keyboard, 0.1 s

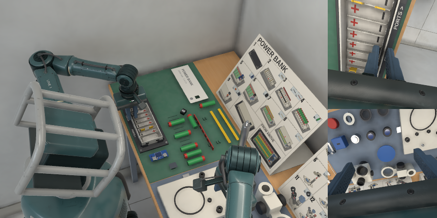R 154 855 415, 0 100 0, -36 0 93, 110. L -130 1082 902, 0 100 0, -93 0 -36, 14. Base. Camera 1125, -1 76 65, 100 1 0

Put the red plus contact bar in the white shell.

L> d8 r4 z26
